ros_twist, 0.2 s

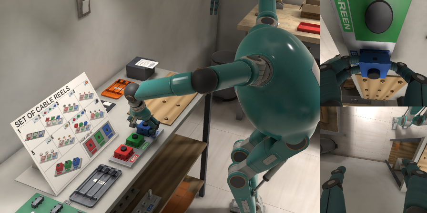R 334 -508 275, 0 0 -100, 0 100 0, 126, tips 0 -75 146, 12 74 147, -12 74 147. L 485 387 29, -9 -34 -94, 98 -22 -2, 49, tips 0 35 134, 12 -31 133, -12 -31 133. Base. Camera 58 1808 1058, 21 -82 -53, -97 -25 0

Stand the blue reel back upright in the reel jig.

right_twist: {linear: {x: 0.000, y: 0.000, z: 0.000}, angular: {x: 0.00, y: 0.00, z: 0.00}}
right_gripper: {position: 0.126}
right_thumb: {thumb_x: 0.000, thumb_y: 0.000, thumb_z: 0.000}
right_index: {index_x: 0.000, index_y: 0.000, index_z: 0.000}
right_middle: {middle_x: 0.000, middle_y: 0.000, middle_z: 0.000}
left_twist: {linear: {x: 0.000, y: 0.001, z: -0.018}, angular: {x: 0.00, y: 0.00, z: 0.00}}
left_gripper: {position: 0.034}
left_thumb: {thumb_x: 0.000, thumb_y: 0.000, thumb_z: 0.000}
left_index: {index_x: 0.000, index_y: 0.000, index_z: 0.000}
left_middle: {middle_x: 0.000, middle_y: 0.000, middle_z: 0.000}
cmd_vel: {linear: {x: 0.000, y: 0.000}, angular: {z: 0.00}}
